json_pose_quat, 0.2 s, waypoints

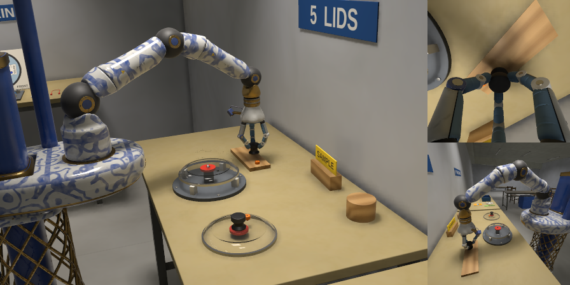R 645 132 72, 0 0 -100, 97 23 0, 33, tips 0 -23 146, 23 13 146, -21 12 146. Base. Camera 77 -1407 667, 25 91 -33, 96 -28 -7
{"arm": {"position": [0.645, 0.132, 0.072], "rotation": [0.001, 0.619, 0.785, -0.001], "gripper": 0.033, "thumb": [0.000, -0.023, 0.146], "index": [0.023, 0.013, 0.146], "middle": [-0.021, 0.012, 0.146]}, "base": [0.000, 0.000, 0.000]}

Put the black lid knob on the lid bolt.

{"arm": {"position": [0.636, 0.126, 0.108], "rotation": [0.001, 0.534, 0.846, -0.001], "gripper": 0.018, "thumb": [0.000, -0.011, 0.141], "index": [0.006, 0.004, 0.138], "middle": [-0.004, 0.002, 0.138]}}
